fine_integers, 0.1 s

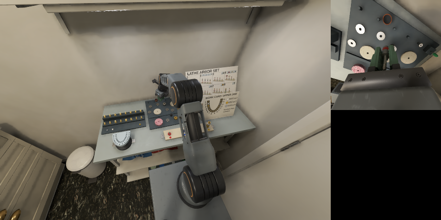R 645 26 89, 17 12 -98, 61 -79 1, 17. Base. Camera 16 148 664, 65 -16 -75, -24 -97 0
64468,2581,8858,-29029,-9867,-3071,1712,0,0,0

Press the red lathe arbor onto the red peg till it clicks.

59372,2714,8750,-28631,-10707,-2918,23,15,-1,3
